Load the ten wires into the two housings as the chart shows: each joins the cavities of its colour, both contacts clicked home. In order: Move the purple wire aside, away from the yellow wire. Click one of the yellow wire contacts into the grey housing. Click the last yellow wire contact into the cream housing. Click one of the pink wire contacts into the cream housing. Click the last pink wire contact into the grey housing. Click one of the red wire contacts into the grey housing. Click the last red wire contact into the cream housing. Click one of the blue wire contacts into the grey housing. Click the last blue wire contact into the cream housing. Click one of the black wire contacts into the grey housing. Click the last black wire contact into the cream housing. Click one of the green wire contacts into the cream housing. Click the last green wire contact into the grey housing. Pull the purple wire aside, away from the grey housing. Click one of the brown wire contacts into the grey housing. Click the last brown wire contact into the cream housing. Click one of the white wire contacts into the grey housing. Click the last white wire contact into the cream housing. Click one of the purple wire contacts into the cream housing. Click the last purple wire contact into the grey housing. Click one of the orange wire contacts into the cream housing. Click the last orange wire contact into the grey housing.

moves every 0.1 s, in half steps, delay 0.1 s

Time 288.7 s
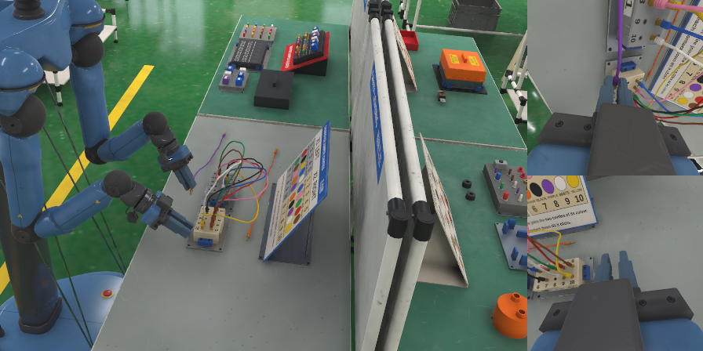C534 R463762563581558491489501401015e349772573 L457773631552584482581445479010e374773678

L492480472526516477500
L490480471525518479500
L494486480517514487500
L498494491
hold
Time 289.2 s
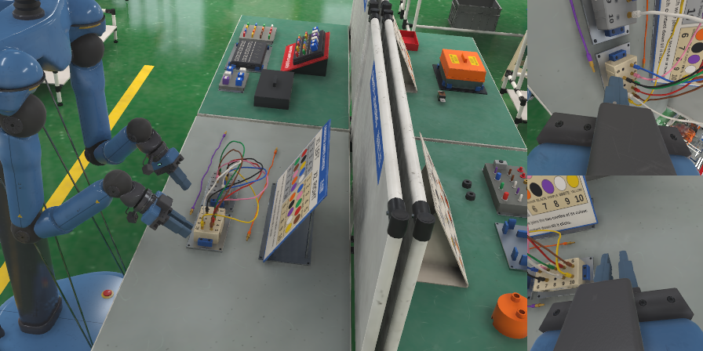C534 R463762563581558491489501401015e349772573 L455769625562578489569440460000e375773676

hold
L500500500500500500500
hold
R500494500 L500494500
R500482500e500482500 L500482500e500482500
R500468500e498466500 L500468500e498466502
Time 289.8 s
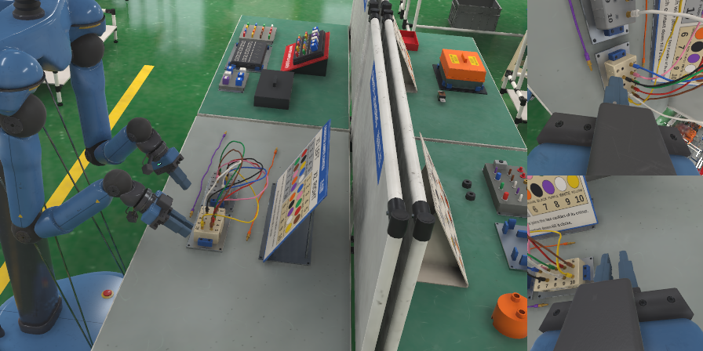C534 R463760563581558491489501401015e350771573 L455767625562578489569440460000e375771676

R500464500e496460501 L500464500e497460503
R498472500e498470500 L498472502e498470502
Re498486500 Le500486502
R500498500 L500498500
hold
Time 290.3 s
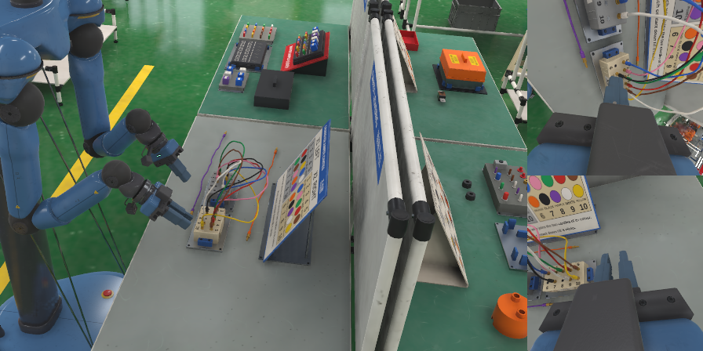C534 R463754563581558491489501401015e349764573 L455762625562578489569440460000e375765676

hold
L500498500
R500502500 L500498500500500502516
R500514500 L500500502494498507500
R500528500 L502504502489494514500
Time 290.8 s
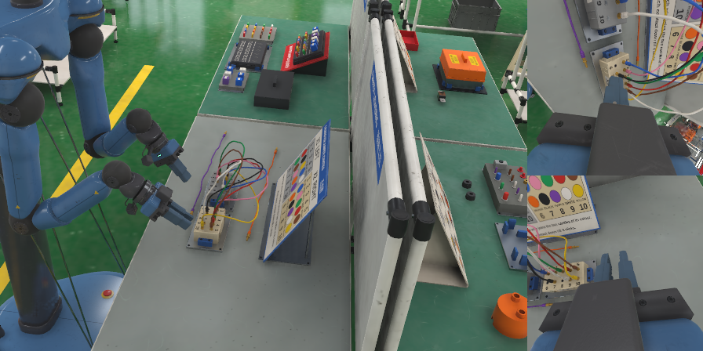C534 R463755563581558491489501401015e348764573 L455761625560579488571441461000e375765676

R500534502 L503504505485490521500
R500530502 L501506506482490527500
R498518500 L501508506479490528500
L502510509477488528500
L502512509477488528500
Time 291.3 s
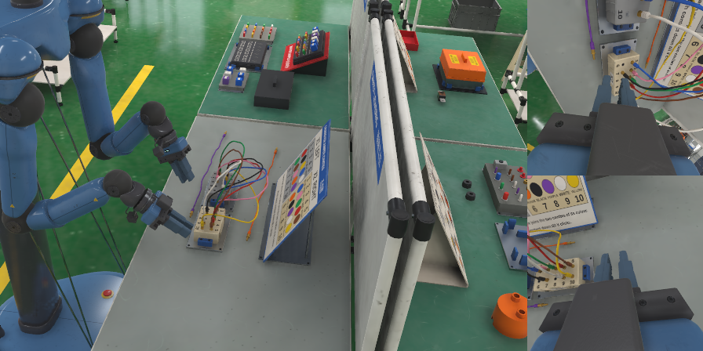C534 R463762563581558491489501401015e344764574 L456764627542588478586454479016e381764673

L502516509475488527500
L502520509476488525500
L502522509478488526500
L502526509479490528500
L503532507479490528500
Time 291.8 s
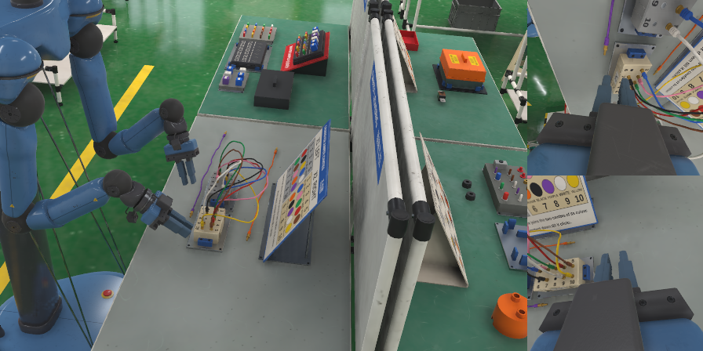C534 R463762563581558491489501401015e344764574 L456769629522590462597475497016e384764675

L503540507483490531500
L501548506487492532500
L499554504490496525500
L500554502495498515500
L500534500
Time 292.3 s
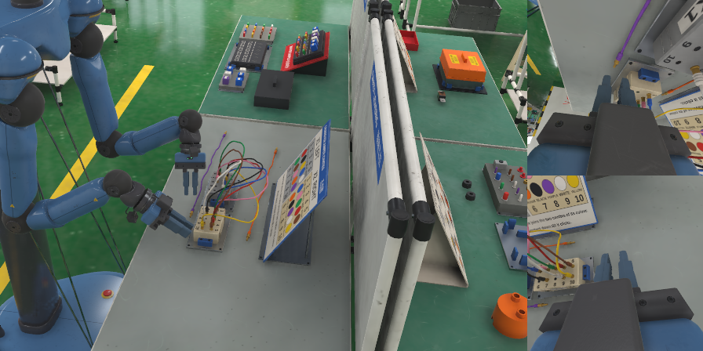C534 R463762563581558491489501401015e344764574 L457783630503588452600499504016e384764676

hold
hold
hold
L500506498492506500500
L501514494481510502500
L502518492475514501500
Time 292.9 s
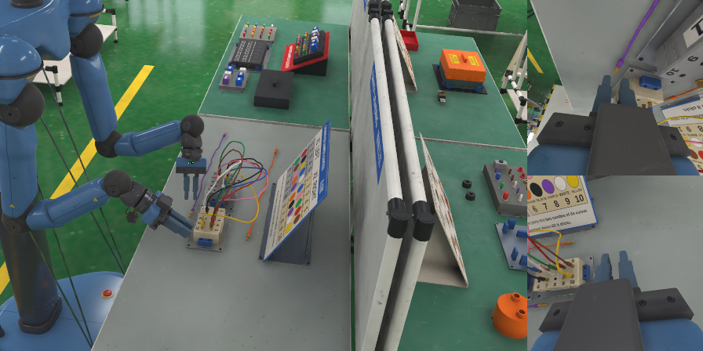C534 R463762563581558491489501401015e344764574 L457785630501585448600500501016e384764677

L501520494471516500500
L499522496473514500500
L499522496479510501500
L498522498487506501500
L500522498
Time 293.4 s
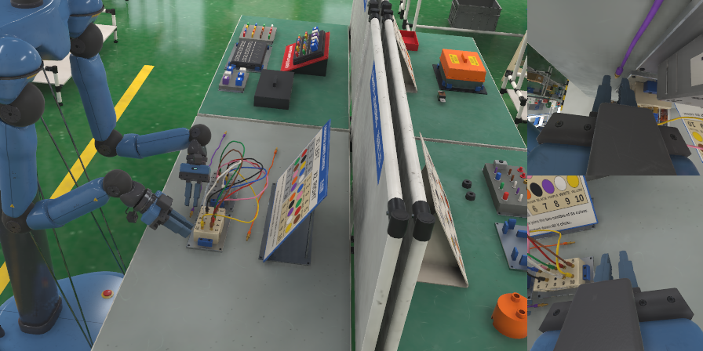C534 R463762563581558491489501401015e344764574 L457791628493571430599500490016e383764678

L500518500
L500512500
hold
L500506500
L500506500502500500484
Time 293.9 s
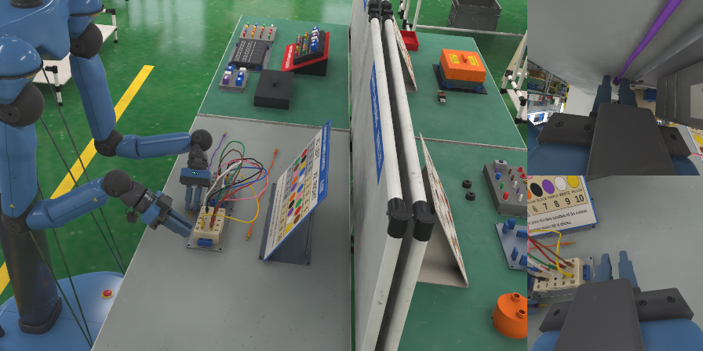C534 R463761563581558491489501401015e344764574 L457794628492571430599500489016e383764678

R502500500
hold
hold
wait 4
L500506500500500500500
hold
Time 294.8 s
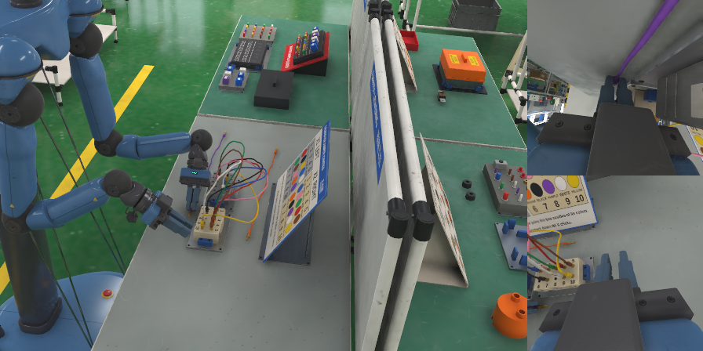C534 R463761563581558491489501401015e344764574 L457794628492571430599500489008e383764678

hold
hold
L500488500508500492500
L500470500514502483500
L501456496518504475500
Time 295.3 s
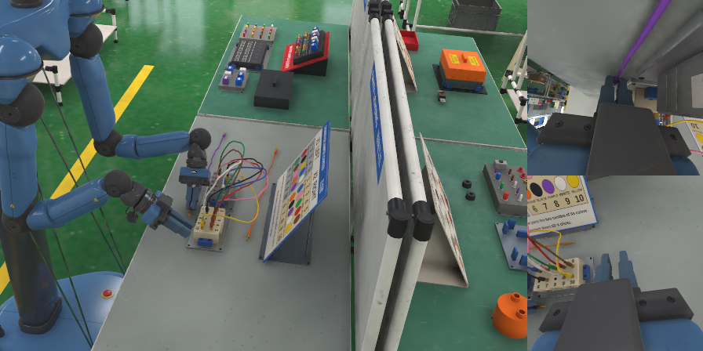C534 R463762563581558491489501401015e344764574 L457791629496575433599494488008e381765678

L499454494521506472500
L500458492521510472500
L502462492521512472500
L503466488521512470500
L503470486521512470500
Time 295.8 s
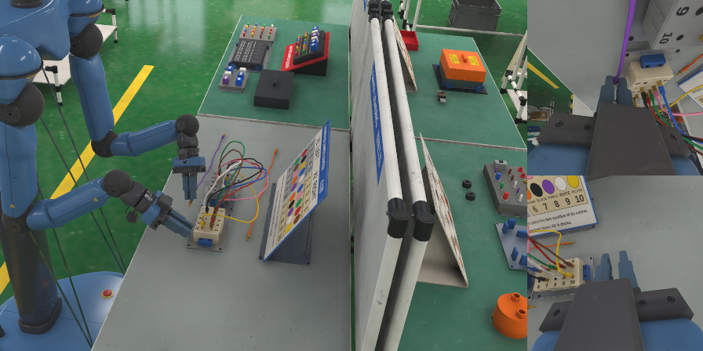C534 R463761563581558491489501401015e344764574 L457780626513585449592471476008e380765677

L501472486521512472500
L499474485519512471500
L498476483521512470500
L496476483521514470500
L494474482521514472500
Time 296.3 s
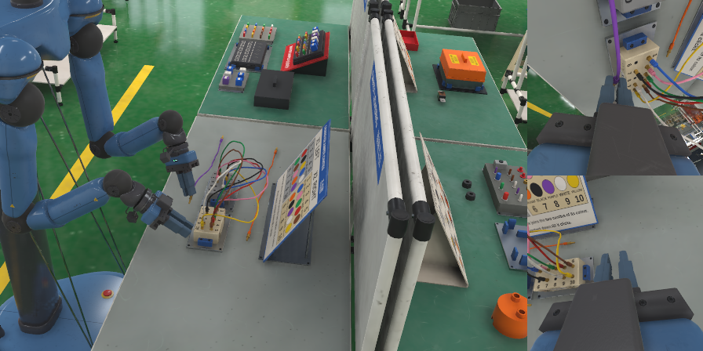C534 R463761563581558491489501401015e344764574 L457773622533587464578453457008e379765676

L494476482520514474500
L492476482522518474500
L490474481524520477500
L490474481523520479500
L489478483525522481500
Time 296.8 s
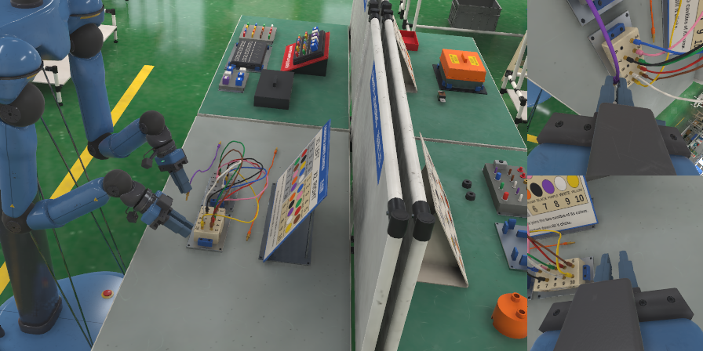C534 R463761563581558491489501401015e344764574 L454766617548584476557449435008e378765673

R500500500 L489480483524522483500
L489480483525522481500
L491482484525522481500
L495486485525522481500
L501492486525522481500
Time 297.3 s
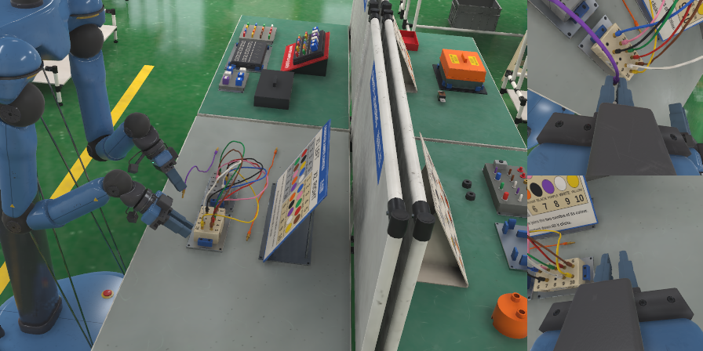C534 R463762563581558491489501401015e344764574 L452761612558580484532460414008e379764670

L505496485524522483500
L511504486524522483500
L519512488524524483500
L529522488526524485500
L540530486527524490500
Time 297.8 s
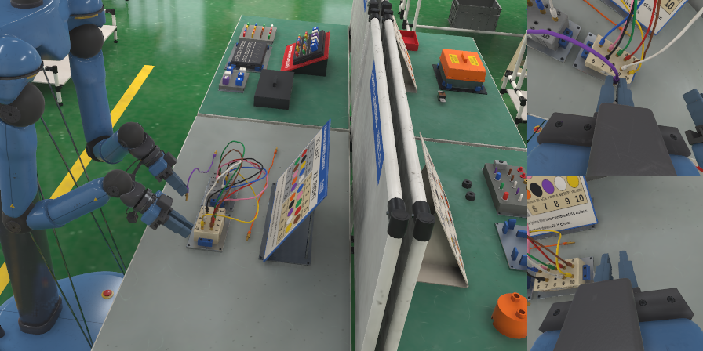C534 R463762563581558491489501401015e344764574 L457764609568573489507479402008e378764670

L550540489526522492500
L552548489525520491500
L543542491518516494500
L530532494513512497500
L515516497
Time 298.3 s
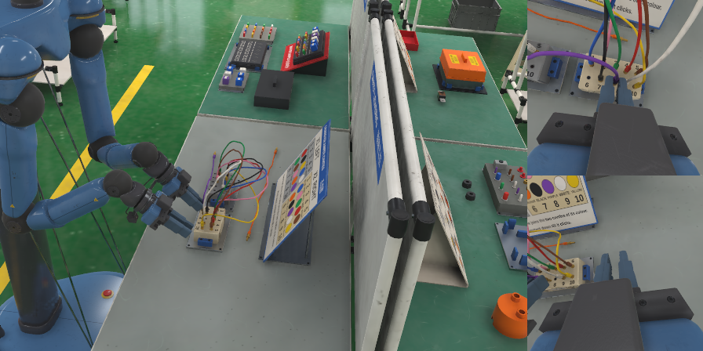C534 R463762563581558491489501401015e344764574 L469775606570571492489499401008e381764668

L504504499
hold
hold
L498502502
L498508502
L498516502
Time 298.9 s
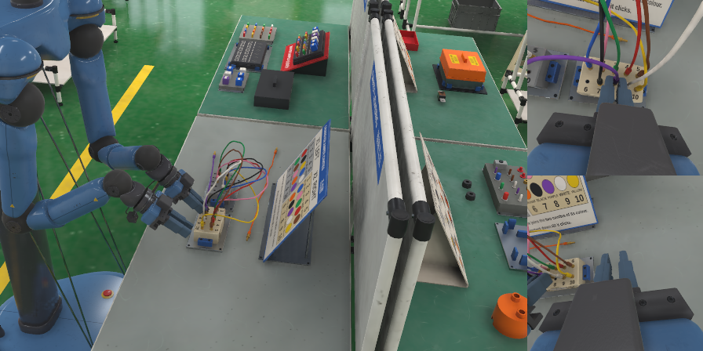C534 R463762563581558491489501401015e344764574 L469776606570571492489500401008e381764668

L498522502
L500516500
hold
L500506500
hold
